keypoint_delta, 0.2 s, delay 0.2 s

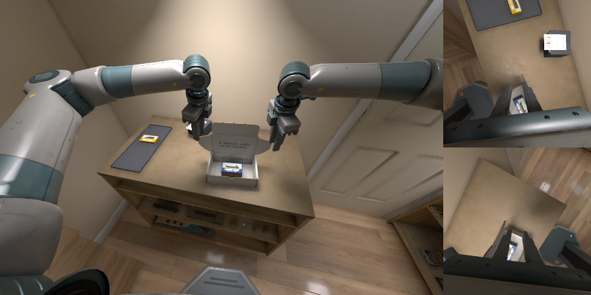R 206 399 419, 9 99 13, 16 12 -98, 30. L -94 391 470, -11 98 18, 37 -13 92, 31. Base. Camera 619, 0 71 71, 100 0 0

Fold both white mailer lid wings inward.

R489500555517501494491500493 L508507539490504486517501479 B500500500
